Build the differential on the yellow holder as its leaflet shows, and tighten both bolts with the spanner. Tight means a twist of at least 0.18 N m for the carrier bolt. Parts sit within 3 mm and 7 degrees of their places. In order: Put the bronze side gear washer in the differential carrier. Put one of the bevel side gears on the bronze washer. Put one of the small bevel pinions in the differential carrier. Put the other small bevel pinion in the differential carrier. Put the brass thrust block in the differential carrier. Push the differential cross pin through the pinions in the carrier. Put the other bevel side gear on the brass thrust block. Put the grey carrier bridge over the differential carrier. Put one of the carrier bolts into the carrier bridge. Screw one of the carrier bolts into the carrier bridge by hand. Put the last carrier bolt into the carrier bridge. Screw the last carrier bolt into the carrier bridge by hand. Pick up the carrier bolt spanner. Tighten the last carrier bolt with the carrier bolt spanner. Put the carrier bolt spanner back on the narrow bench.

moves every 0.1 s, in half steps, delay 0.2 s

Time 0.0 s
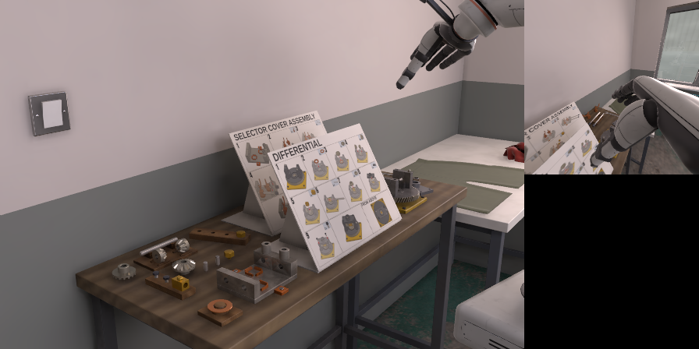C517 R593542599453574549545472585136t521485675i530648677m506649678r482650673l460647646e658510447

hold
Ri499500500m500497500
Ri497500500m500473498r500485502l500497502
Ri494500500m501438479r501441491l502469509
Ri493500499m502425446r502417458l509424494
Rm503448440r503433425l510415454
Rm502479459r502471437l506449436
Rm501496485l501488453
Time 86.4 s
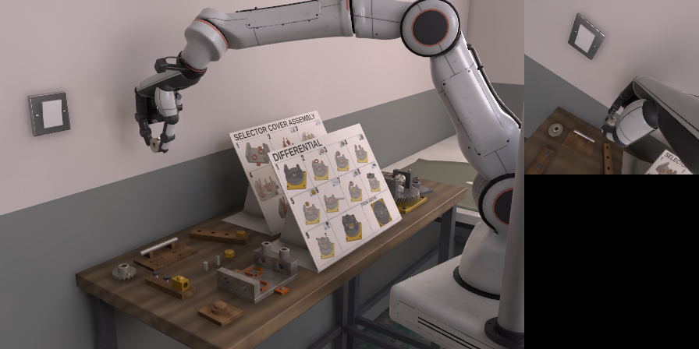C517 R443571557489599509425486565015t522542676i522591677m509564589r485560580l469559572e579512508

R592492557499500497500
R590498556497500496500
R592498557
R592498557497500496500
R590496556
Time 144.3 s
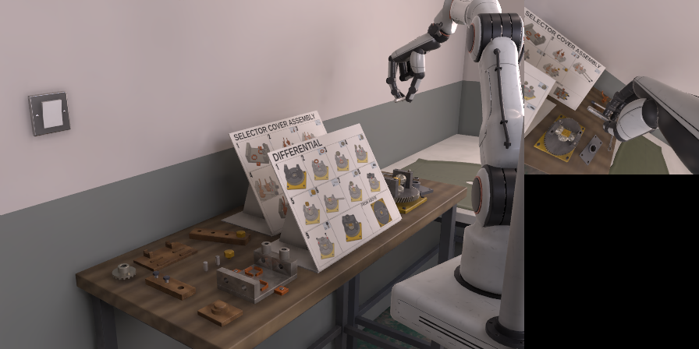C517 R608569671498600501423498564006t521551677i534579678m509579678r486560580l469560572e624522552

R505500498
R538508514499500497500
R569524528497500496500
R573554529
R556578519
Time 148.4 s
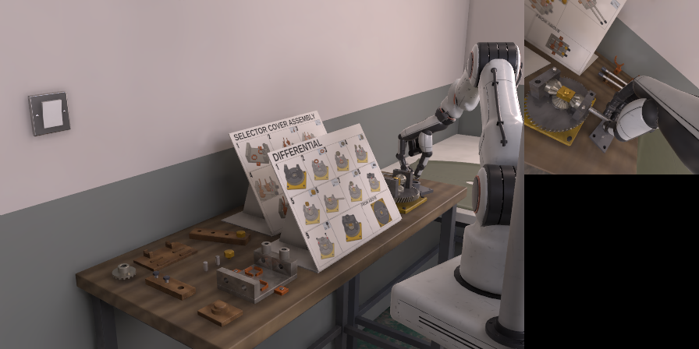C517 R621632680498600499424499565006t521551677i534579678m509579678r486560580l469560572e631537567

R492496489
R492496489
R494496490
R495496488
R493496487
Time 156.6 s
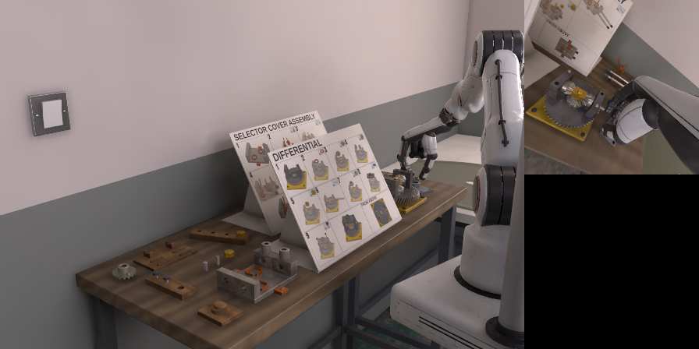C517 R621632672497600500425498566022t521545677i534588678m509588678r486557594l470556585e630530561

R492496489
R492496489498498499500
R492498489
R492500489
R492498489
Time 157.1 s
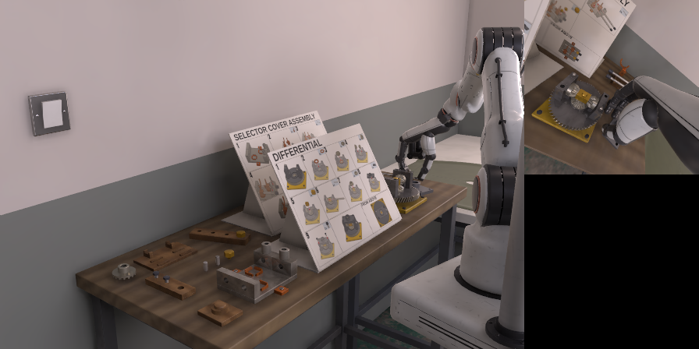C517 R619632670498600499424499565022t521545677i534588678m509588678r486557594l470556585e630529560

R491498488
R499498497500500500500
hold
hold
hold
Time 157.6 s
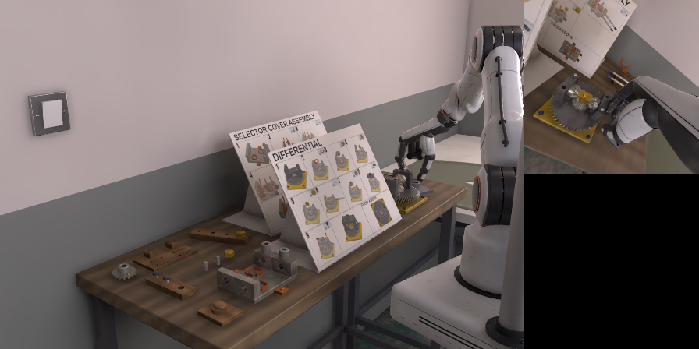C517 R619632670498600499425499566022t521545677i533588678m509588678r486557594l470556585e629528559

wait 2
R504498505
R511494513499498502500i501500500
R513470514
R512442511502500501500
R508418507i499500500
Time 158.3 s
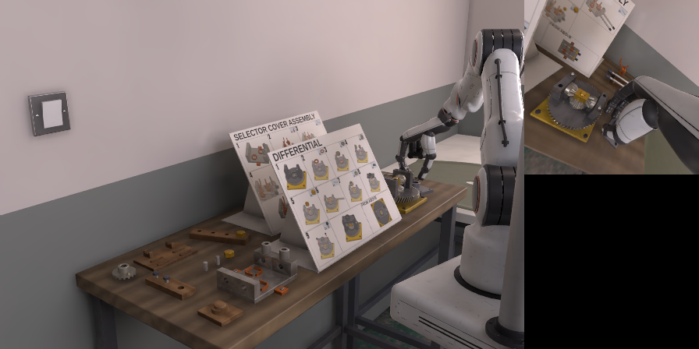C517 R621630672497600498424499565022t521545677i534588678m509588678r486557594l470556585e630530561

R505408503
R502400501
R501394498
R501390498
R501388498
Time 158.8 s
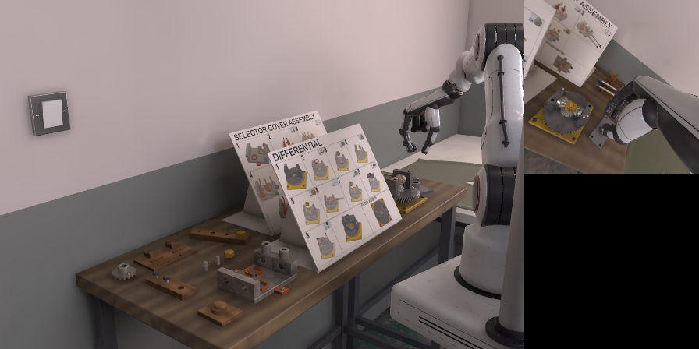C517 R622605673497600499424498565022t521545677i533588678m509588678r486557594l470556585e630526557

R497392496
R490396493t500497500i500503500m500503500
R470406479502500501500t500492500i500509500m500509500
R447424467506500501500t500487500i500514500m500514500
R424450452511500501500t500484500i500516500m500516500
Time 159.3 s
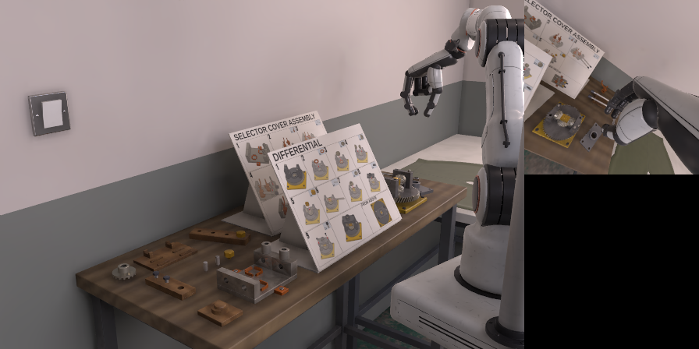C517 R620577672497600500424497565029t521541677i533592678m509592678r486557594l470556585e628523553

R412474443511500504500t500486500i500513500m500513500
R409490441511500506500
R409494441511500506500
R409498441509498505500
R409498441509498505500
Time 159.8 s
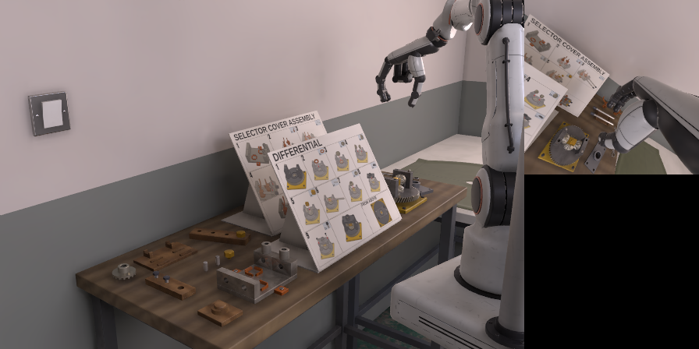C517 R596570658494599511425488565065t521523677i533610678m509610678r486557594l470556585e620509531

R409498441510498507500
R409496441510500507500
R409498441511500506500
R409498441511498506500
R411498442508498507500
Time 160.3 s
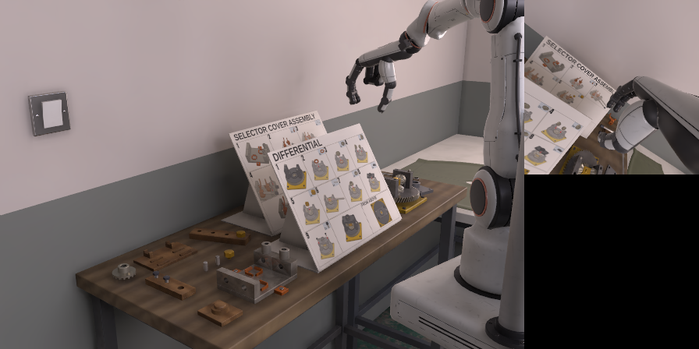C517 R571569643489597520425479563066t521523677i533610678m509610678r486557594l470556585e615504511

R411498442508500507500
R411498442506500506500
R411498442502498505500
R411498442499498506500
R412498441496498507500
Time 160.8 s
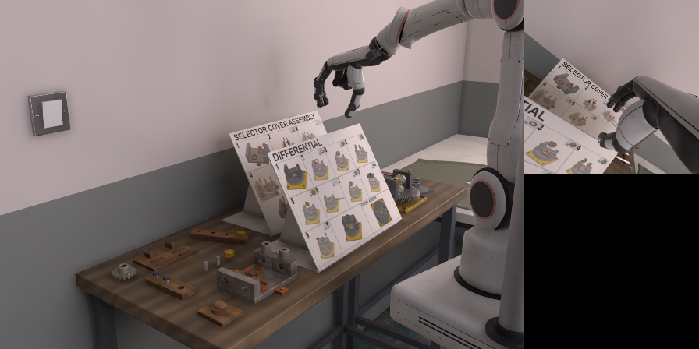C517 R546569628484595525426472561066t521523677i533610678m509610678r486557594l470556585e616503498

R413498441496498507500
R412496441497498505500
R410498440497496505500
R413498441496496507500
R415498442494498506500
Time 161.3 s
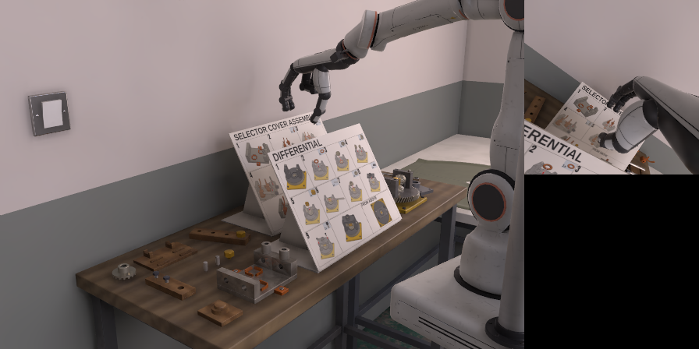C517 R520569611480595523427470561066t521523677i533610678m509610678r486557594l470556585e618503496

R413498441495498504500
R413498441497498505500
R413496441496498507500
R413498441495498504500
R413498439495498502500
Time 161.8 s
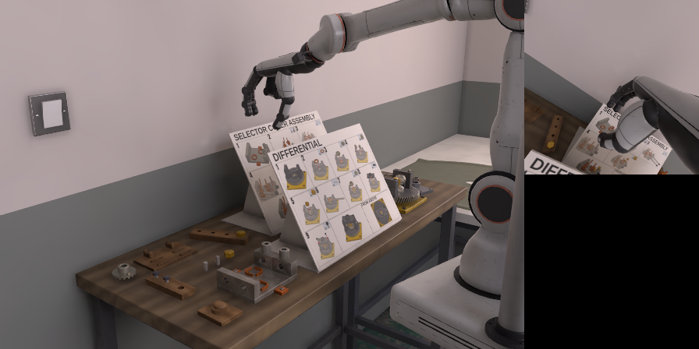C517 R493569593476595518427470562066t521523677i533610678m509610678r486557594l470556585e615503499

R414498440494500499500
R413496439493500496500
R414498440492498493500
R413496439493498492500
R414496440493498492500
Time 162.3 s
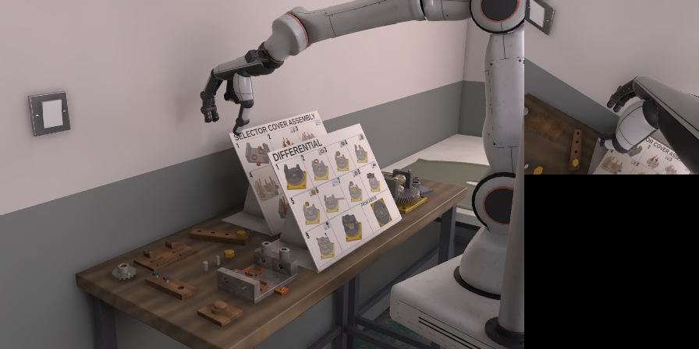C517 R472569578480597513426477563066t521523677i533610678m509610678r486557594l470556585e603504505

R414496437492498493500
R417498439492500493500
R421498444494500494500
R451498464497498496500
hold
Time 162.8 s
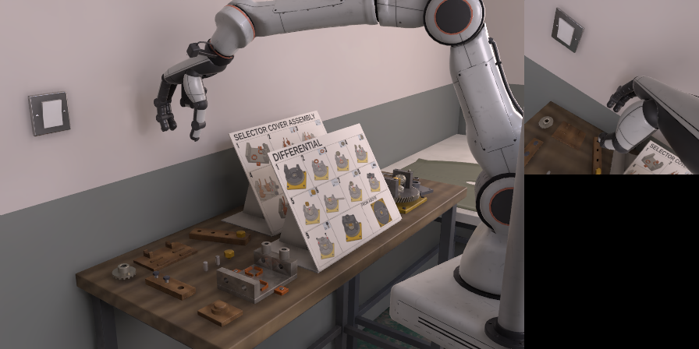C517 R447569559489599506424488564066t521523677i533610678m509610678r486557594l470556585e583510509

hold
hold
R503498499499500502500
hold
R504496502
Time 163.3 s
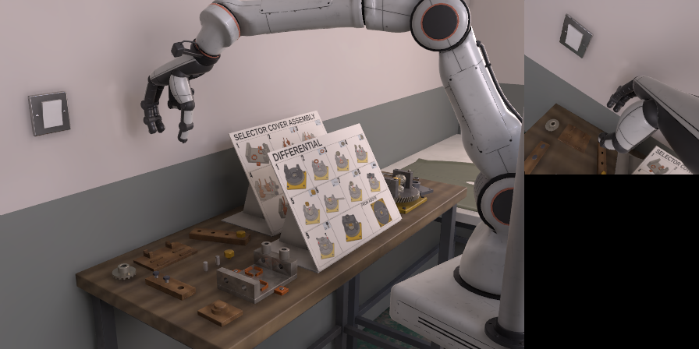C517 R446569559489599506424488563066t521523677i533610678m509610678r486557594l470556585e581511509

R505496503
hold
R504498500
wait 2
R465500476497500496500
R426506453496502491500
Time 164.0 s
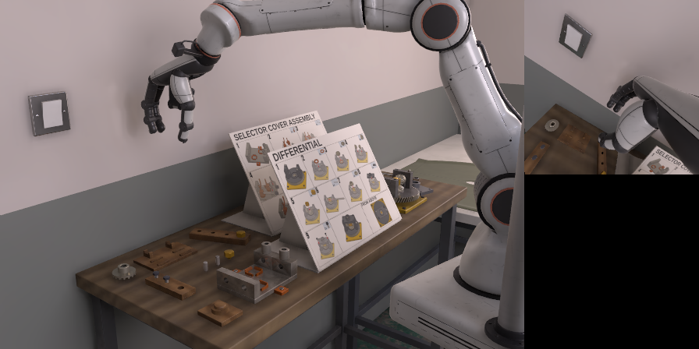C517 R446569559489599506424488563066t521523677i533610678m509610678r486557594l470556585e581511509

R410518440495500488500
R417522443494500490500
R435542453495500493500
R452570463497500494500
R473592478
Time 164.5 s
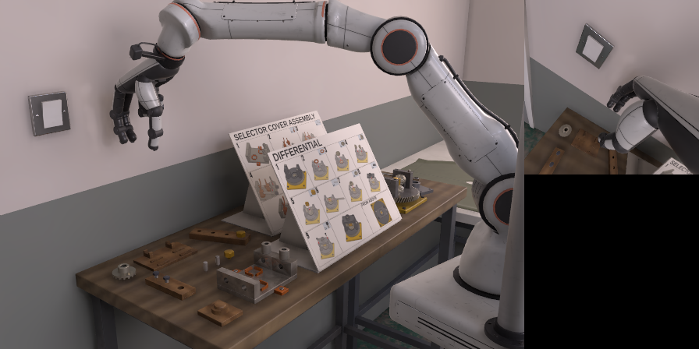C517 R427573547498600501424497564066t521523677i533610678m509610678r486557594l470556585e556527509

R491600491
R503602499
R503604499
R503606499
R504606500
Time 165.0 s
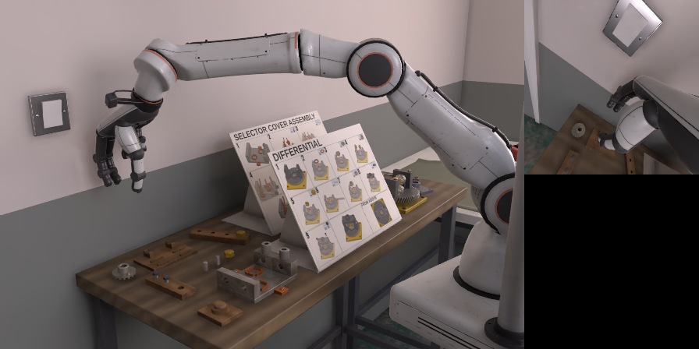C517 R422599543501600500423500564066t521523677i533610678m509610678r486557594l470556585e552531509

R504602500
R504596500
R504570500
R504544500
R504518500
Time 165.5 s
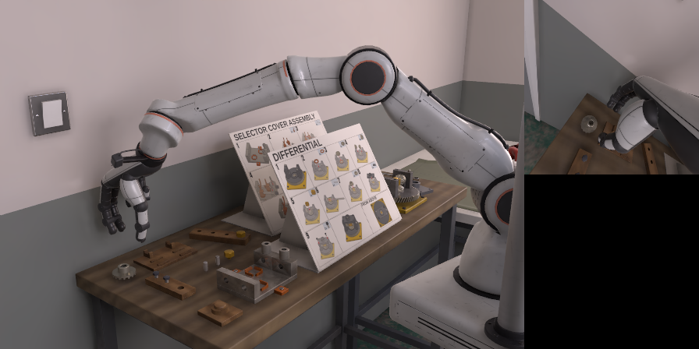C517 R421627542500600500423500564066t521523677i533610678m509610678r486557594l470556585e548536509

R504504500
hold
hold
hold
R497506494
R490518485500498500500
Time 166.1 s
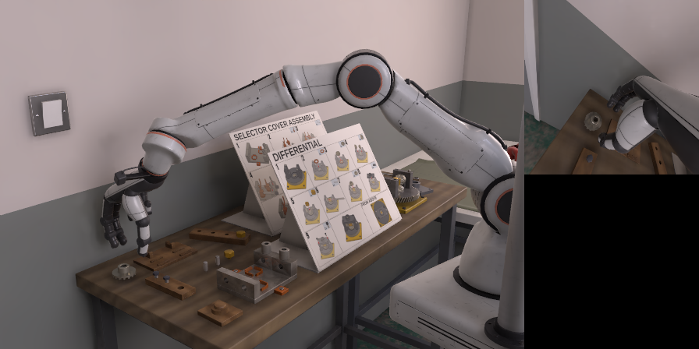C517 R422632543500600500424500564066t521523677i533610678m509610678r486557594l470556585e548536509

R486532479
R485540478
R492538486
R498534495
R503522499
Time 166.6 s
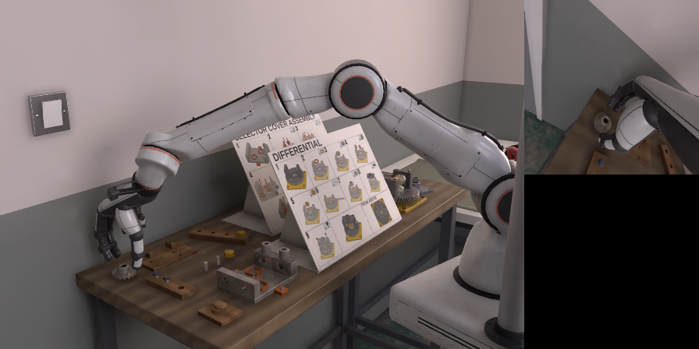C517 R418641538500600500423500564066t521523677i533610678m509610678r486557594l470556585e544542508

R503512499
R503502499
hold
hold
hold
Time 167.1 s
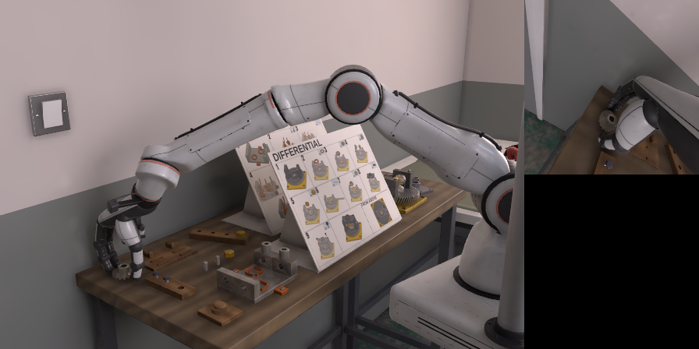C517 R418644538500600500423500564066t521523677i533610678m509610678r486557594l470556585e543543508

R502498501
R502502501
R504506500
R504506500
R503504499
R504506500
R503498499
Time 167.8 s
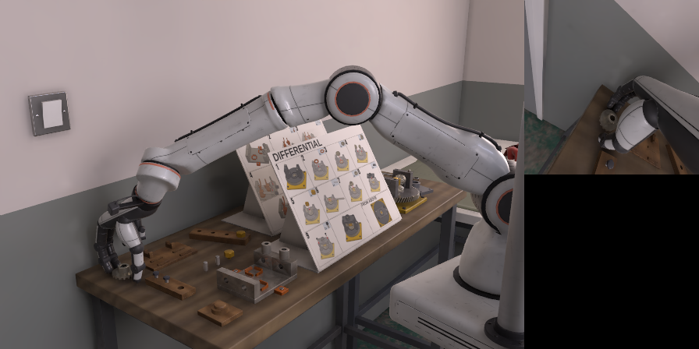C517 R418646538500600500423500564066t521523677i533610678m509610678r486557594l470556585e542544508

Ri501501500
hold
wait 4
R504496500t500503500i500498500m500497500
Rt500509500i500492500m500492500
Rt500502500i500497500m500497500
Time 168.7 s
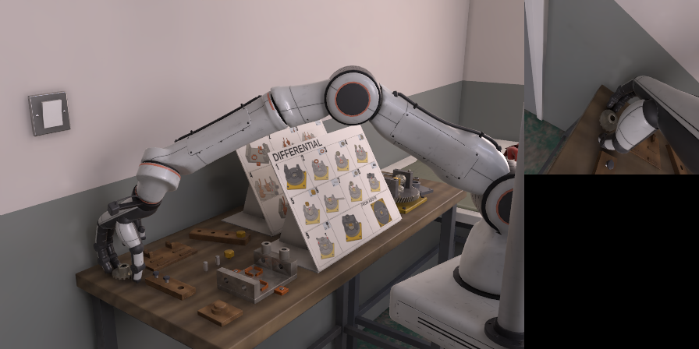C517 R418646538500600500423500564065t521523677i534610678m509609678r486557594l470556585e543543508

Rt500507499i499497500m500497499r500500498l500500498
Rt501514497i499494499m500494498r500500496l500500496
Rt501519497i499491499m500491498r500500496l501501496
Rr500500496l501501496
Rt501515498i499492499m500491499r500500496l501501496
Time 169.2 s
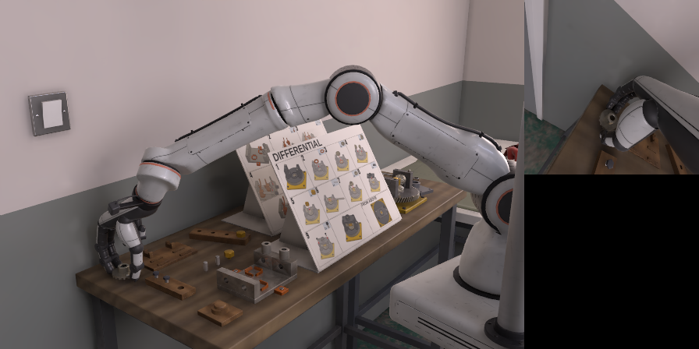C517 R418646538500600500423500564048t522534675i533603678m509603677r486557591l470556582e543543508

Rt501516497i499491499m499491498r500500496
Rm499490498r500501496l500501497
Rr499501496l500501497
hold
Rr499501496l500501497
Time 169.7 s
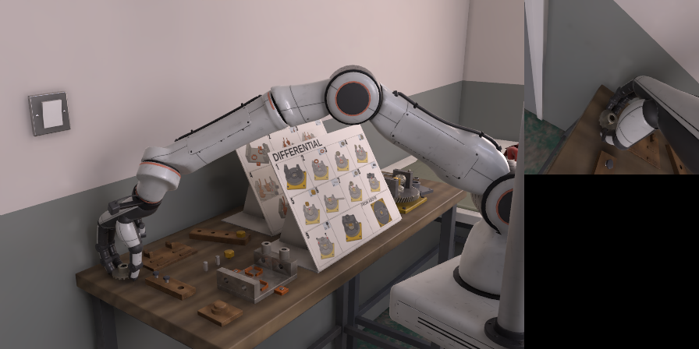C517 R418645538500600500423500564046t522534676i533602678m508602678r486558584l470558576e543543508

hold
hold
Rr500502499l500501499
hold
R503500499
hold
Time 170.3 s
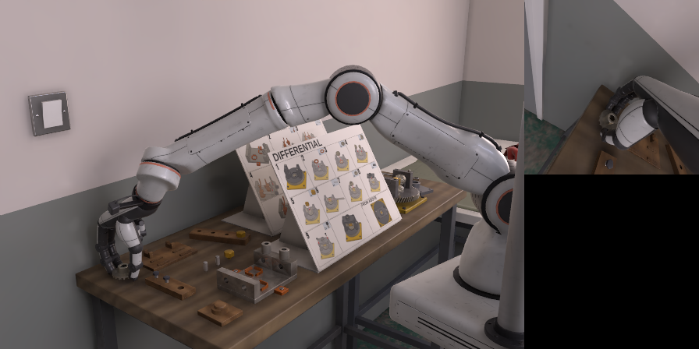C517 R418645538500600500423500564046t522534676i533601678m508602678r486560580l469560572e543543508

hold
R503490499
R503476499
R503452499
R504428500
R505408498
R507396499
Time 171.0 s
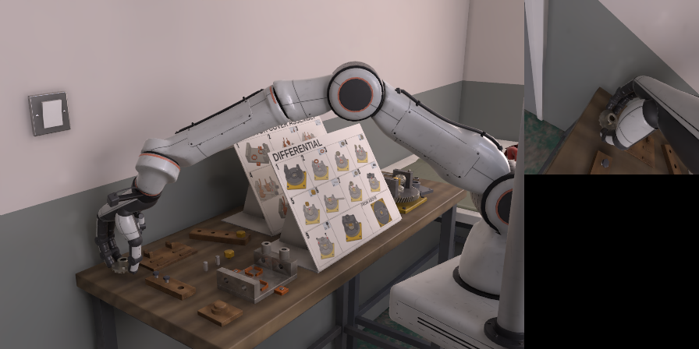C517 R418637538500600500423500564046t522534676i533601678m508601678r486560580l469560572e545540508

R507390499
R507388499
R508388498
R508388498
R507384499t500517496m500491497r500501499
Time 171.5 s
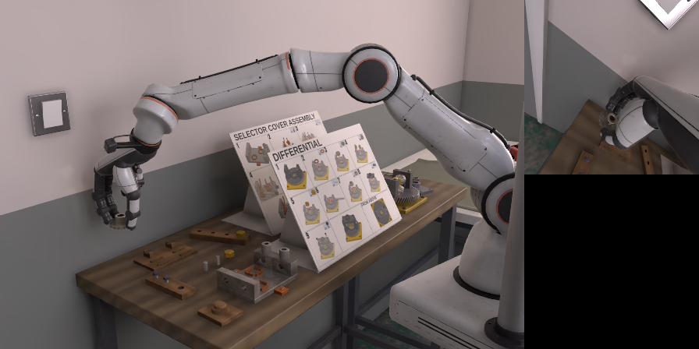C517 R420609538500600500423500564046t522534676i533601678m508601678r486560580l469560572e551532507

R509386500
R511388504
R517392511
R536414531
R556434551
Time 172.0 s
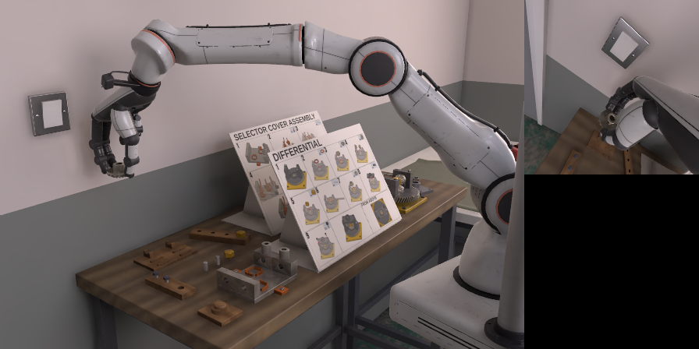C517 R422579539500600500423500564046t521534676i533601678m509601678r486561579l469560572e553530507

R578460561
R587482561
R595494561
R594496558
R592496557
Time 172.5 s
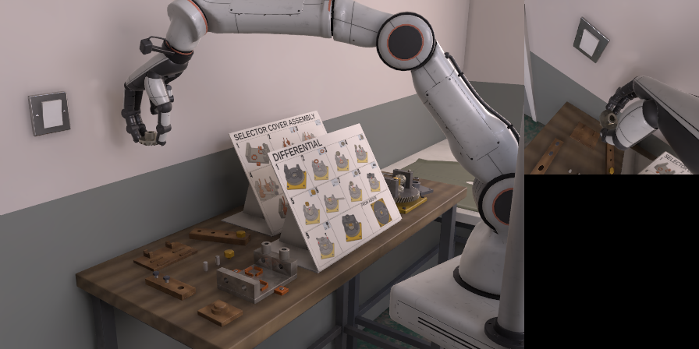C517 R445570556499600500423499564046t521534676i533601678m509601678r486561579l469560572e571516511

R594496558499502497500
R595496559
R595496561
R591496559
R594496558
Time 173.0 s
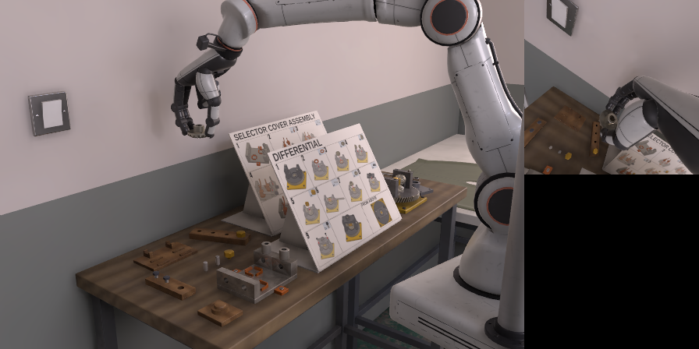C517 R467570571499600500423500564046t521534676i533601678m509601678r486561579l469560572e590508511

R594496558
R595496559
R595496559
R592496557
R591496559
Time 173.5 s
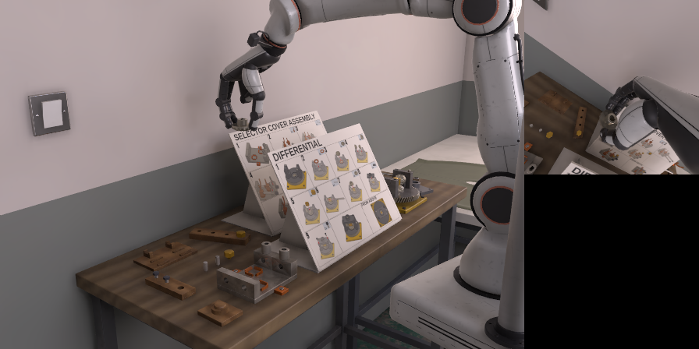C517 R492570588500600500423500564046t521534676i533601678m509601678r486561579l469560572e604504508

R593496560
R593498560
R595498559
R594498558
R591496559
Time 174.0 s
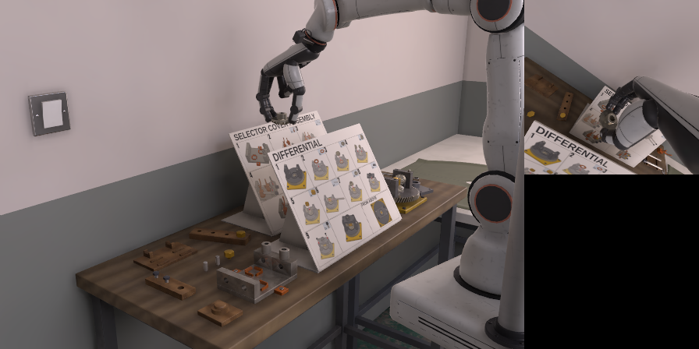C517 R520570606500600500423500564046t521534676i533601678m509601678r486561579l469560572e610503506

R593496560
R593498560
R594498558
R594498558
R590498556
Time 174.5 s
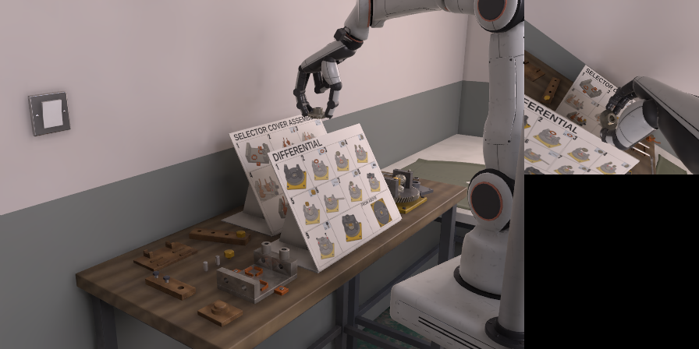C517 R542570621500600500423500564046t521534676i533601678m509601678r486561579l469560572e612503509

R589498558
R593498560
R593498560
R592498557
R590498556500500500500
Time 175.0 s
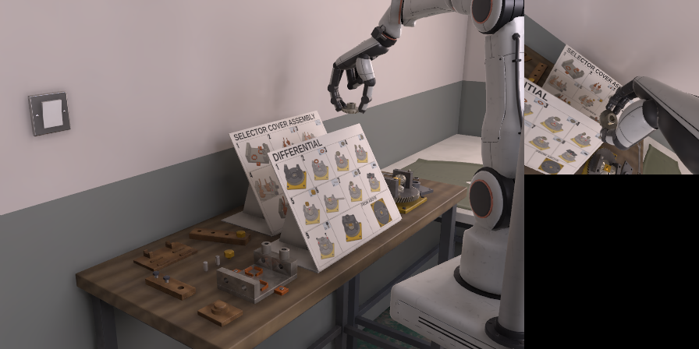C517 R567570637500600500423500564046t521534676i533601678m509601678r486561579l469560572e613505518

R592498557
R587498554
R555498532
R518498510
hold
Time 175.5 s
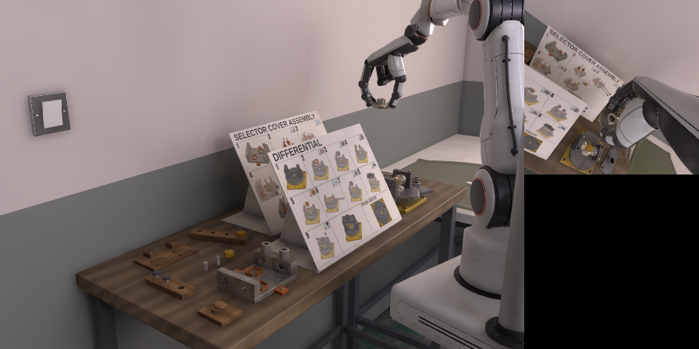C517 R589570651499600500423500564046t521534676i533601678m509601678r486561579l469560572e617509531

hold
hold
hold
hold
R497496496
hold
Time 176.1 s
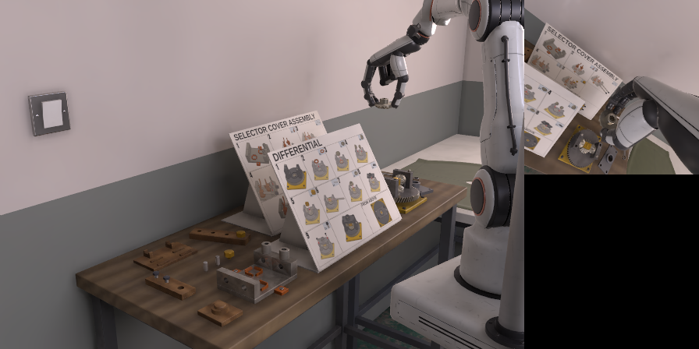C517 R589570652500600500423500564046t521534676i533601678m509601678r486561579l469560572e617509531

hold
hold
R539500524
R578506549500502500500
R588528555
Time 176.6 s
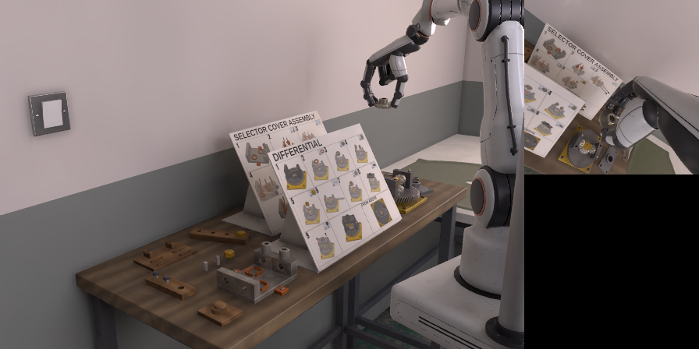C517 R594570655501600500423500564046t521534676i533601678m509601678r486561579l469560572e618510533

R577548547499500502500
R550574529
R527594513
R508602502
R502604496
